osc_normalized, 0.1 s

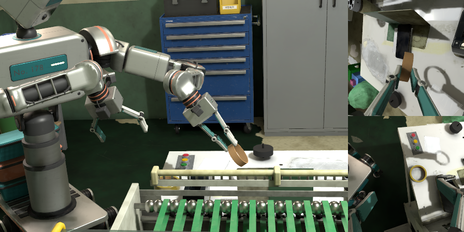R 493 112 225, -13 46 -88, 72 65 24, 138. L 666 403 155, 44 40 -80, -59 -55 -60, 23. Camera 1857 -650 837, -77 54 -34, 60 80 -7

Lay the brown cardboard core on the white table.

[0.005, 0.013, -0.028, 0.048, 0.038, -0.095, -0.87, -0.039, 0.129, -0.050, 0.076, -0.075, -0.005, 0.75]
